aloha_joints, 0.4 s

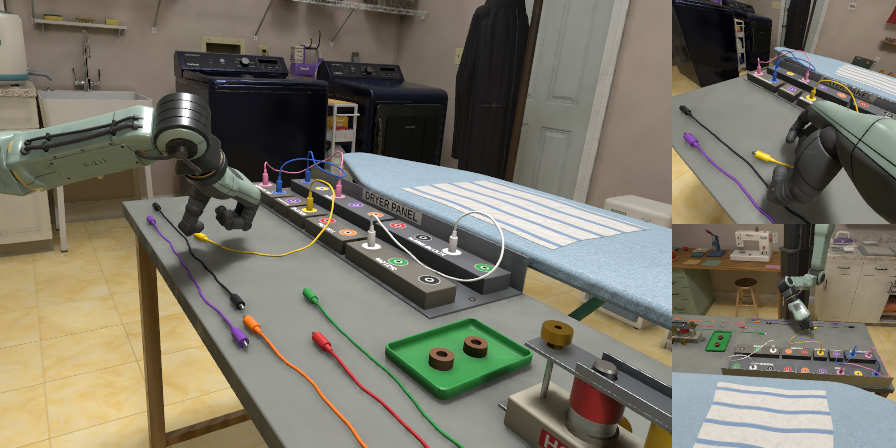R joints 79 -2 108 43 -96 -35, 309 -314 30, 19 37 -91, 89 -46 0, 26, tips 22 25 129, 23 88 131, 8 52 89, -13 48 80. Torso joints 684. Base. Camera -463 -716 329, 93 22 -31, 25 -97 6
[1.384, -0.029, 1.885, 0.752, -1.668, -0.609, 0.22, 0.022, 0.025, 0.129, 0.023, 0.088, 0.131, 0.008, 0.052, 0.089, -0.013, 0.048, 0.080, 0.684, 0.000, 0.000, 0.000]

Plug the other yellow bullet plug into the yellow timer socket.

[1.357, -0.065, 1.883, 0.742, -1.616, -0.609, 0.16, 0.022, 0.030, 0.129, 0.023, 0.083, 0.131, 0.008, 0.052, 0.090, -0.013, 0.049, 0.079, 0.684, 0.000, 0.000, 0.000]
